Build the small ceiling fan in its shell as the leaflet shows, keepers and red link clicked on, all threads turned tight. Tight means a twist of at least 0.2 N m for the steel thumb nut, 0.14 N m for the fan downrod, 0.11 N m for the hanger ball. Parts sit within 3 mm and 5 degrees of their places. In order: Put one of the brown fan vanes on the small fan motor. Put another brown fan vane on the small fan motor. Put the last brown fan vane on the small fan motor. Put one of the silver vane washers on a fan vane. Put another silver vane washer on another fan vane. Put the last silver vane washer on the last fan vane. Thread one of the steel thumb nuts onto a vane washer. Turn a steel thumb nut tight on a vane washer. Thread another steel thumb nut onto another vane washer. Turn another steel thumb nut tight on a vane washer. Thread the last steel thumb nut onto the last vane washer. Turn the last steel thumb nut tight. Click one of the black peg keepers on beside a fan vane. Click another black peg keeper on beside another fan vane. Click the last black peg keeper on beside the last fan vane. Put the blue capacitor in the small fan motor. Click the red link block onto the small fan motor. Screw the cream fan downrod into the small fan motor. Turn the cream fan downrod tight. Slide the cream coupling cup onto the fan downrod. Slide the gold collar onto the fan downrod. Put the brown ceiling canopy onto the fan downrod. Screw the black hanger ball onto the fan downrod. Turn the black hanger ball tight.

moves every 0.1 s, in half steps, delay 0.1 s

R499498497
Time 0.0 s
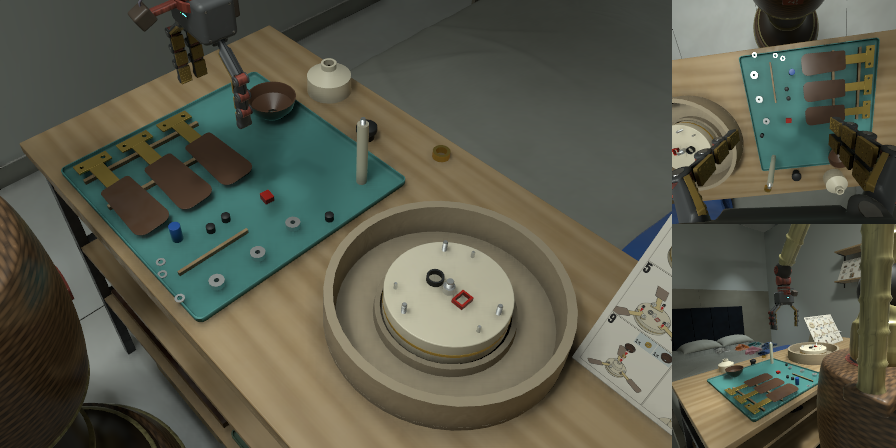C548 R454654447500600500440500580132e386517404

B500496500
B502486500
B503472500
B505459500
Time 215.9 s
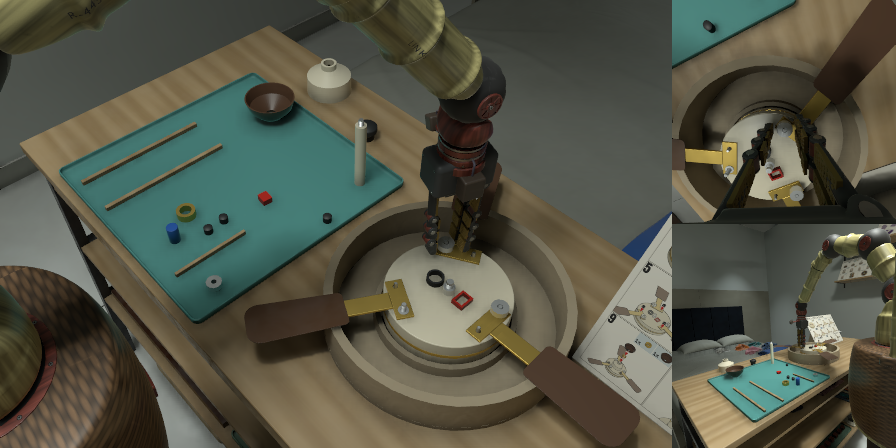C548 R538696417500600500594500534035e469554381

hold
hold
R496470498500498500500
R488448497500494500500
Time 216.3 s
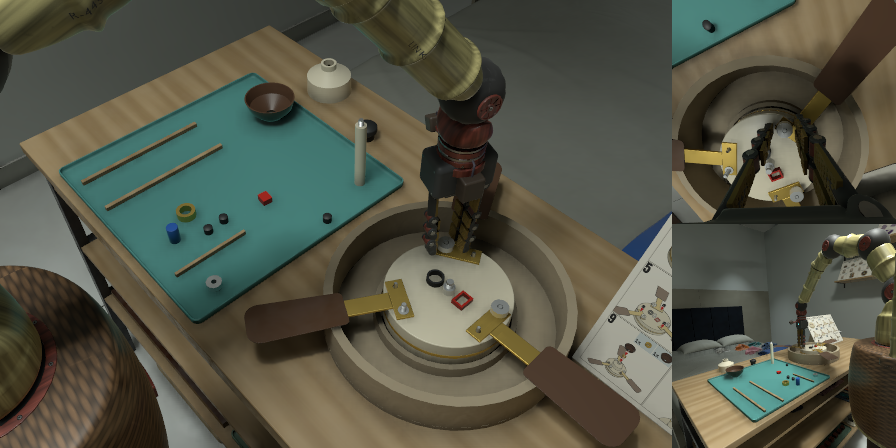C548 R537697417500600500594500534035e469555381

R454450495500472500500
R412478492498450499500
R388500492498436499500
R382508494500434500500
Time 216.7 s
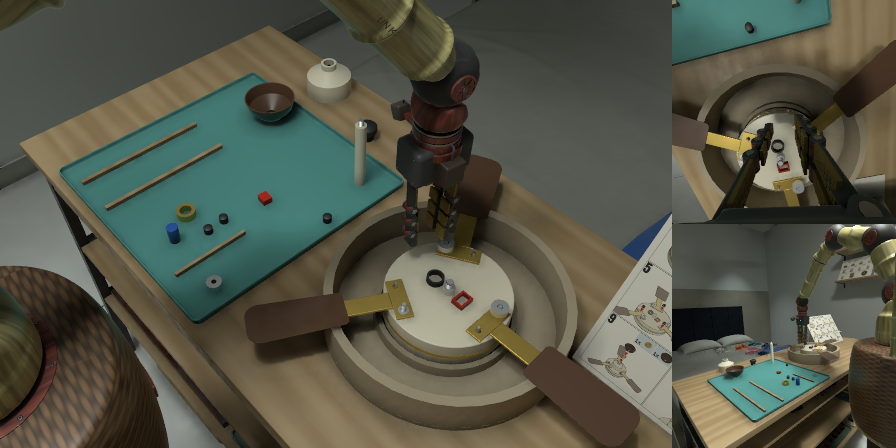C548 R526689416501600500583499556035e461546379

R385514493499434502500
R386514491499432502500
R386514491499432502500
R384514490499434502500
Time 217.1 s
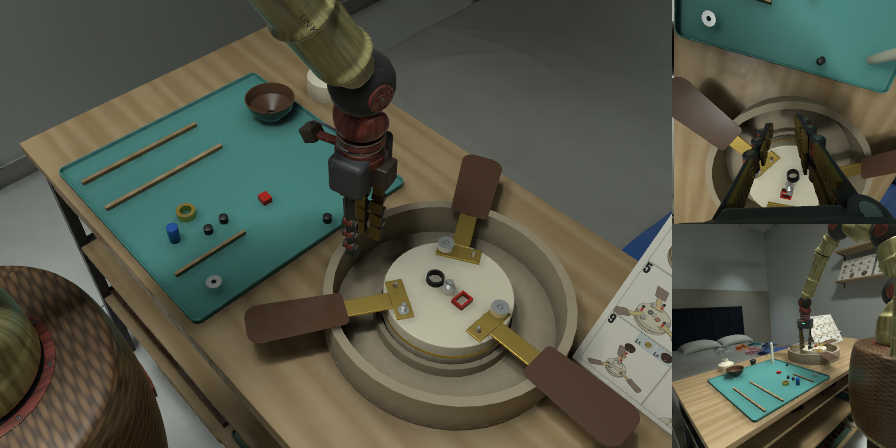C548 R502693415501600500547500588035e450540379

R385514489499434502500
R387514489499432502500
R386512491501432503500
R386512491501434503500
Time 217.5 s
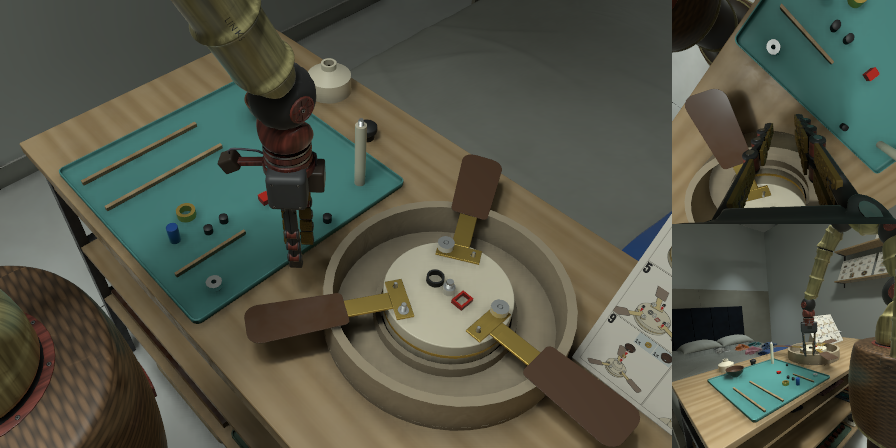C548 R478696413501600500500500600035e439536379

R387514489499434502500
R390514491499434502500
R401522491501442503500
R420528493501454503500
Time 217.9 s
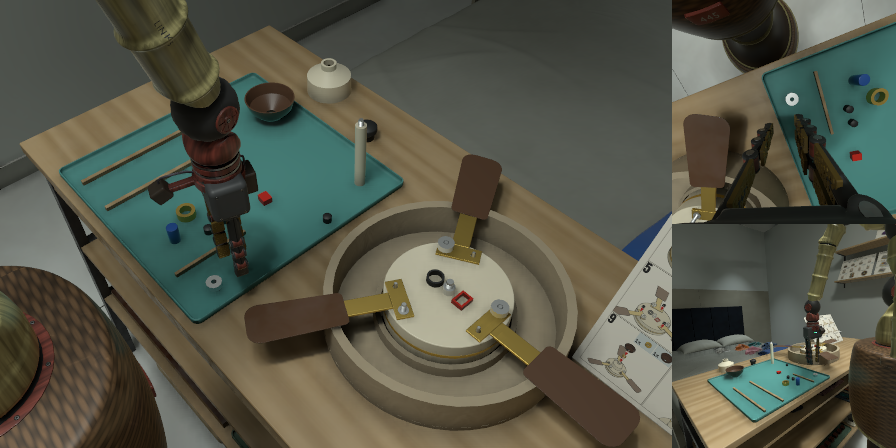C548 R455699412501600499454501589035e429533380

R452534494501472503500
R481532498502488501500
R496522498
hold
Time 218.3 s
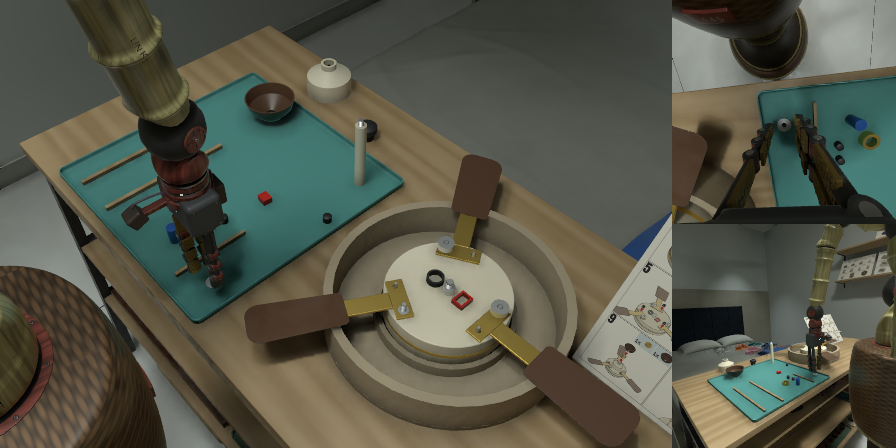C548 R446706411500600500439500579035e427537385

hold
hold
hold
hold
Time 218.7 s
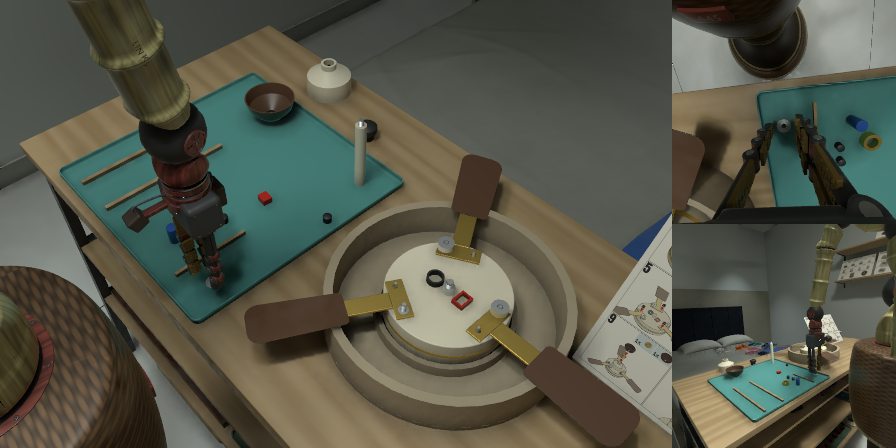C548 R446707411500600500439500580035e427537385

hold
hold
hold
R502498496
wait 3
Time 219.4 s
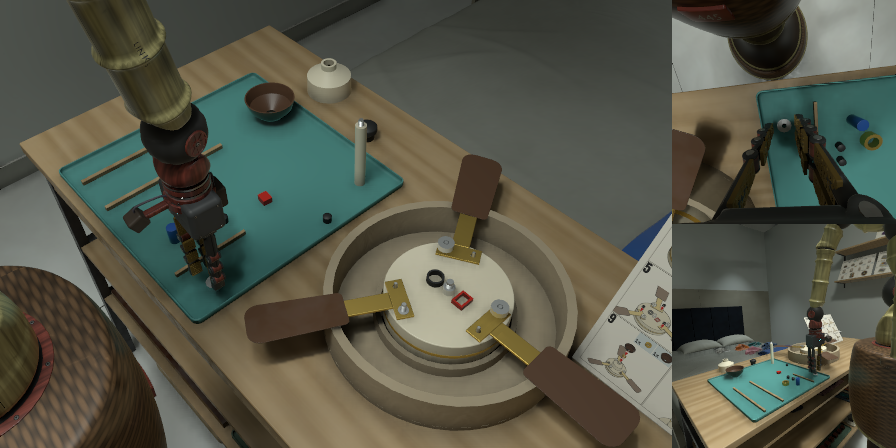C548 R447707411500600500439500580035e427538385

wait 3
R503504499
R504512502
R504518502
R501520498
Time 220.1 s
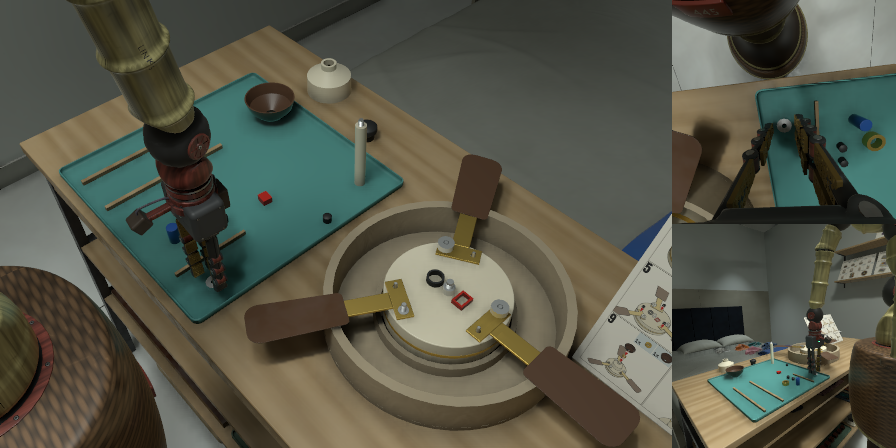C548 R447709412500600500439500580035e428539387

R500520496
R499514497500500500500
R500506500
R499500497
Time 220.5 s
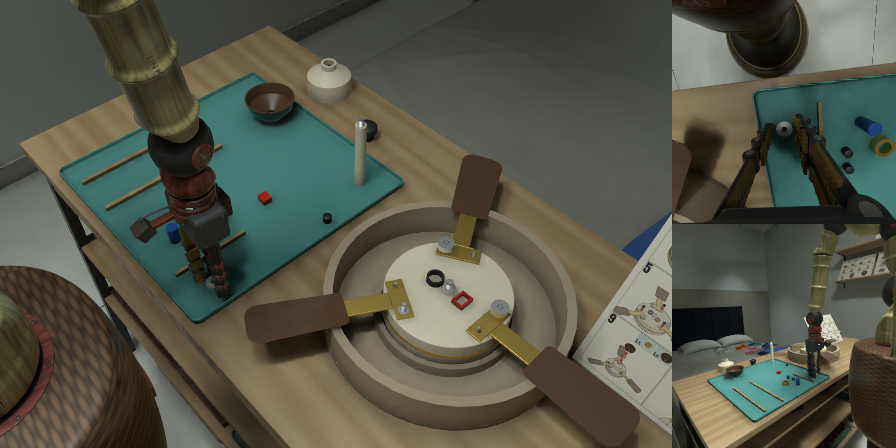C548 R447713412500600500439500580035e430542389

hold
hold
hold
R499498497500500500465
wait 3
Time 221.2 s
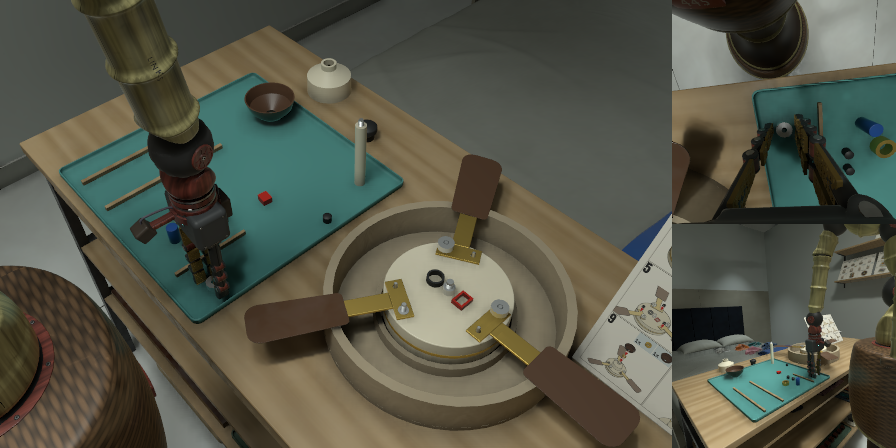C548 R447713411500600500439500580035e431543390

hold
hold
hold
hold
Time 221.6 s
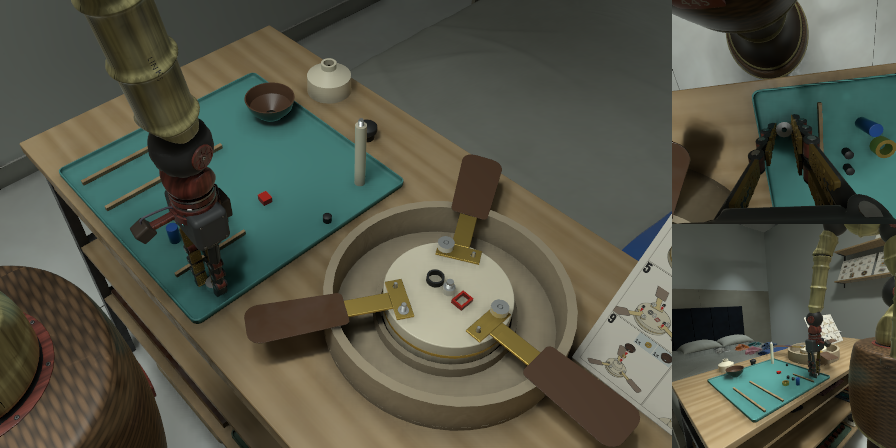C548 R447713411500600500439500580024e431543390

hold
hold
R501474498500498500500
R507448494500492500500
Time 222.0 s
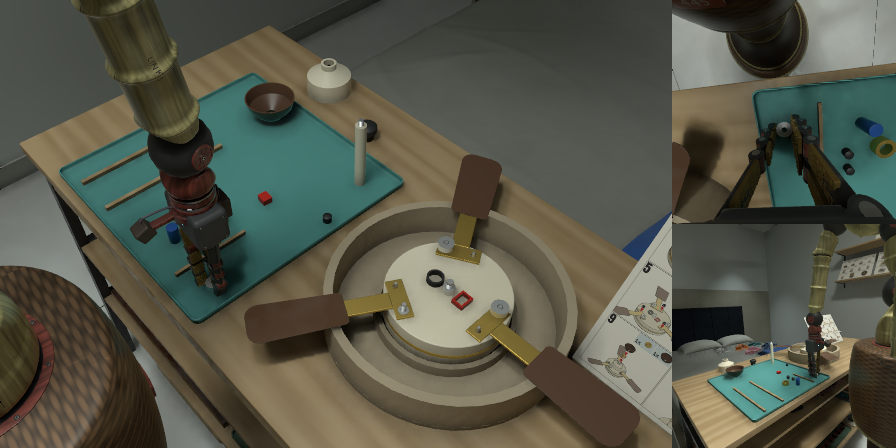C548 R447713411500600500439500579023e431543390

R532424488500470500500
R555418478500444500500
R581432475500420500500
R594456469498408499500
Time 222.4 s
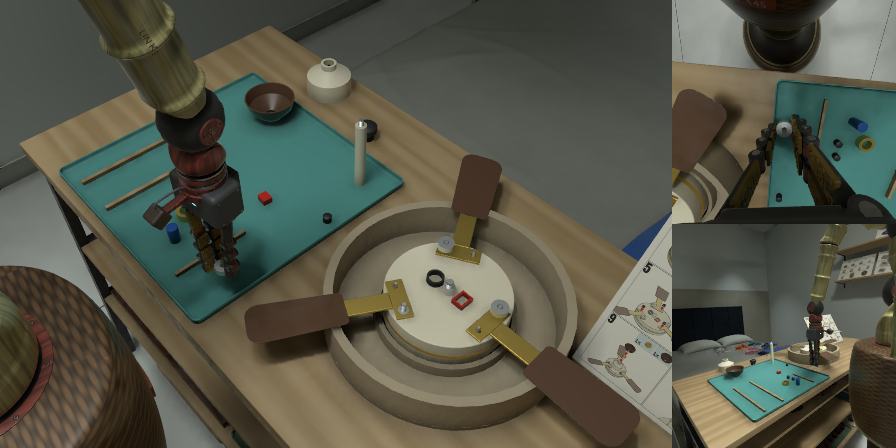C548 R455698409500600501420499560023e428533380

R600472467498402499500
R600474467499400497500
R598474467499400497500
R598472467500400496500
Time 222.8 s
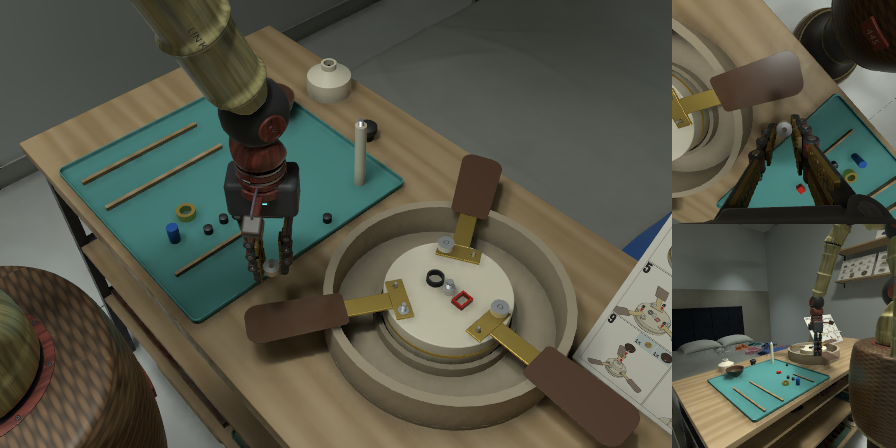C548 R475693403499600501400499494023e434531373

R599472465499400497500
R600472466499400497500
R600472467499400497500
R600474467499398497500
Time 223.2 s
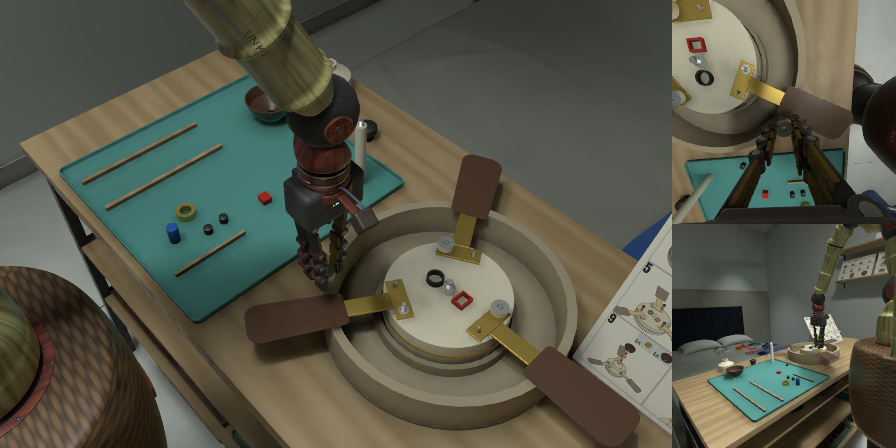C548 R495687396499600500428500431023e441532368

R598474467499400497500
R592478469499404497500
R575504474499422497500
R554532482499444497500
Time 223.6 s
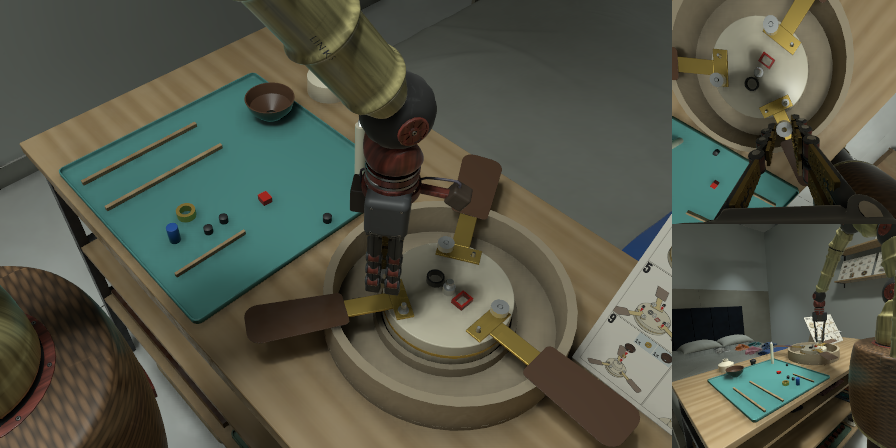C548 R514683390499600500489500401023e449534365

R528542491501470498500
R510534498501488498500
R499518497
R496504498
